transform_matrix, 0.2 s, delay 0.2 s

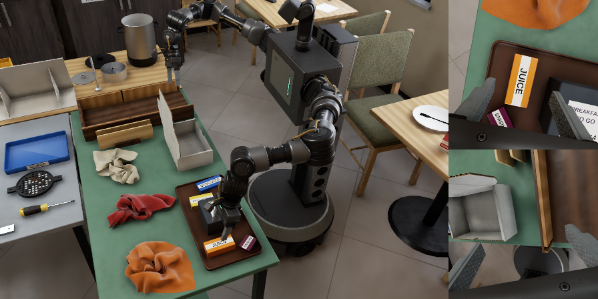R 560 -276 218, 12 41 -90, 13 -91 -40, 110. L 593 540 127, 26 1 -97, 5 -100 0, 74. Base. Camera 833 1302 1202, -24 -71 -67, -95 32 0
right matrix: 0.984 0.129 0.120 0.560 0.069 -0.909 0.411 -0.276 0.163 -0.396 -0.904 0.218; gripper: 0.110
left matrix: 0.964 0.046 0.261 0.593 0.044 -0.999 0.015 0.540 0.261 -0.003 -0.965 0.127; gripper: 0.074
base: 0.000 0.000 0.000

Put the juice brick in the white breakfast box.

left matrix: 0.964 0.045 0.261 0.594 0.043 -0.999 0.016 0.540 0.261 -0.004 -0.965 0.102; gripper: 0.069
